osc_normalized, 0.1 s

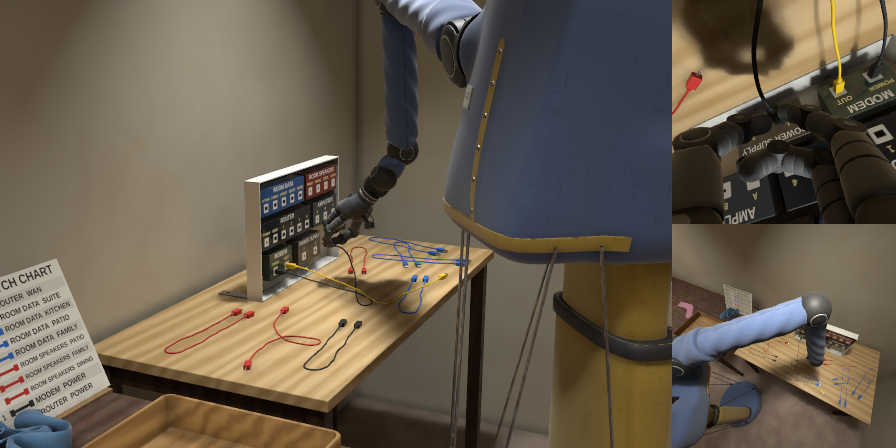R 256 -963 951, 54 -36 -76, 79 52 32, 0, tips 0 -25 169, 15 2 171, -15 -25 119. Base. Camera 657 1393 1573, -17 -96 -23, -98 18 0

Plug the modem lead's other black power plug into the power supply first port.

[0.047, -0.031, -0.083, 0.000, 0.000, 0.000, 0.99, 0.000, 0.000, 0.000, 0.000, 0.000, 0.000, 0.000, 0.000, 0.000, 0.000, 0.000, 0.000]
